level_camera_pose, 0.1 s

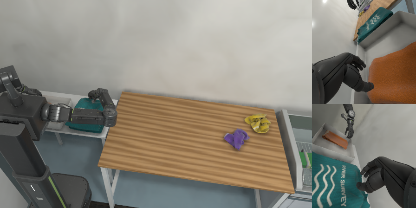R -446 1427 1405, -15 98 14, -72 -21 66, 22, tips 13 22 104, 18 57 105, 3 57 105, -10 57 102, -24 59 92. L -941 1543 1516, 5 99 10, -97 7 -22, 46, tips 13 -10 105, 18 -69 105, 4 -69 105, -10 -69 103, -23 -70 92. Base. Camera 1651, 2 72 69, 100 -3 0
R388857601485598514428479566022t500500500i500500500m500500500r500500500l500500500 L265886629505599510403507478046t500500500i500500500m500500500r500500500l500500500 B500500500

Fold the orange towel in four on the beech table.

R388857601485598514428479566023m500501500l500501500 L267886632505599510400505498045i500500501m500500501
